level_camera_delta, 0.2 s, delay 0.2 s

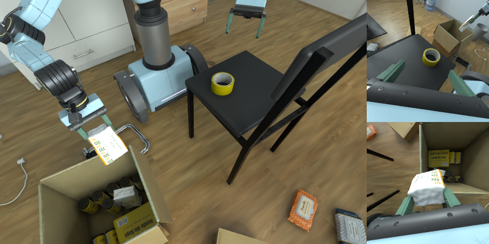R -287 498 317, 18 97 -19, -77 2 -63, 62. L 219 413 731, -28 62 -74, -93 0 36, 110. Camera 1059, -4 81 58, 100 5 0

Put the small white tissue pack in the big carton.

R468572492517523514498 L500500500
